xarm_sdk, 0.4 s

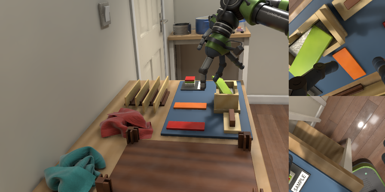R 632 -217 137, 24 2 -97, -47 -87 -13, 126, tips 0 -75 146, 12 74 147, -12 74 147. L 433 178 127, 5 -9 -99, 32 94 -6, 100, tips 0 61 145, 12 -106 126, -12 -4 144. Base. Camera 81 967 427, 60 -71 -37, -78 -62 -9
right.set_servo_cartesian([632.4, -216.9, 137.5, -172.3, -11.4, -29.6])
right.set_gripper_position(850)
right.move_thumb(0.0, -74.8, 145.6)
right.move_index(11.5, 73.6, 146.7)
right.move_middle(-11.5, 73.6, 146.7)
left.set_servo_cartesian([432.9, 177.9, 126.8, -176.3, 4.5, 161.4])
left.set_gripper_position(671)
left.move_thumb(0.0, 61.4, 145.3)
left.move_index(11.5, -106.3, 125.6)
left.move_middle(-11.5, -4.2, 144.2)
base.move(0.0, 0.0, 0.0)

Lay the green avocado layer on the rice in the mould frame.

right.set_servo_cartesian([632.3, -216.8, 137.5, -172.2, -11.4, -29.6])
left.set_servo_cartesian([436.7, 170.0, 150.4, -164.3, 11.8, 188.5])
left.set_gripper_position(673)
left.move_thumb(0.0, 61.6, 145.2)
left.move_index(11.5, -105.7, 126.2)
left.move_middle(-11.5, -3.9, 144.2)
base.move(-0.3, 0.1, 0.0)
